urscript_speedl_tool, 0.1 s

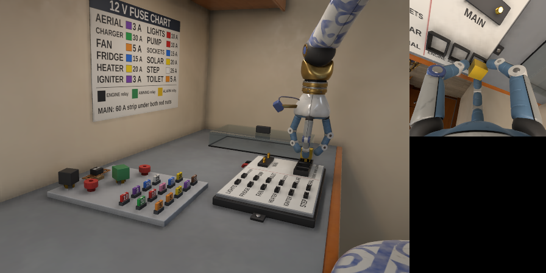R 279 189 770, 1 100 3, 42 -4 91, 37, tips 0 -26 147, 24 14 147, -24 13 147. Base. Camera 254, 1 21 98, 100 -5 0

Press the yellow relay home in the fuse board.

speedl(in_tool([0.000, 0.002, -0.050, 0.00, 0.00, 0.00]), a=5)
rq_move(187)
set_thumb([0.000, 0.000, 0.000])
set_index([0.000, 0.000, 0.000])
set_middle([0.000, 0.000, 0.000])
set_base([0.000, 0.000, 0.00])
